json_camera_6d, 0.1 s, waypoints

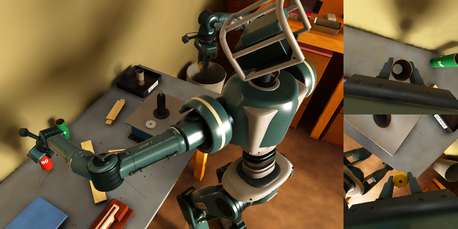R 133 -212 1195, -3 71 71, -36 -67 65, 37. L -517 155 1078, -54 38 75, 44 -63 64, 41. Base. Camera 991, 2 -71 -71
{"right": {"position": [0.133, -0.212, 1.195], "rotation": [-0.932, 0.238, -0.274, -0.362, -0.665, 0.653], "gripper": 0.037}, "left": {"position": [-0.517, 0.155, 1.078], "rotation": [-0.718, -0.675, -0.171, 0.442, -0.631, 0.638], "gripper": 0.041}, "base": [0.000, 0.000, 0.000]}

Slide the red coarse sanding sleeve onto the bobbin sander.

{"right": {"position": [0.133, -0.213, 1.195], "rotation": [-0.932, 0.238, -0.274, -0.362, -0.665, 0.653], "gripper": 0.001}, "left": {"position": [-0.480, 0.104, 1.053], "rotation": [-0.624, -0.778, -0.066, 0.622, -0.546, 0.560], "gripper": 0.040}, "base": [0.000, 0.000, 0.000]}
